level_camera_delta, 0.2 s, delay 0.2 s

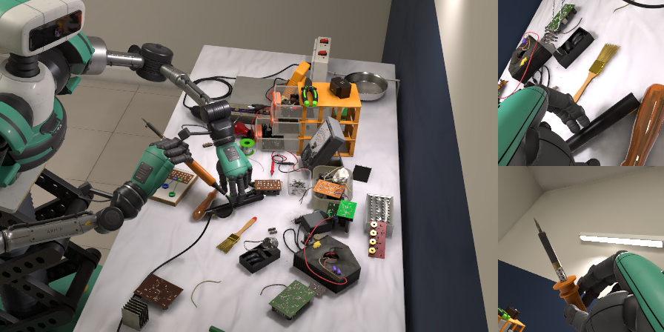R -122 877 1212, 59 34 73, 21 -94 27, 11, tips 22 40 122, 21 69 127, 4 64 127, -12 52 121, -27 57 109. L -10 1145 1418, 2 100 0, -50 1 86, 38, tips 15 -20 125, 24 -73 125, 7 -73 125, -10 -41 66, -21 -39 60. Base. Camera 1181, 2 59 80, 100 -4 0

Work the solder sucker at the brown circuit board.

R500500500500500500489t497518492i499482495m500495498r499500499 L501502500500500500499t500500500i500500500r500500500l500500500
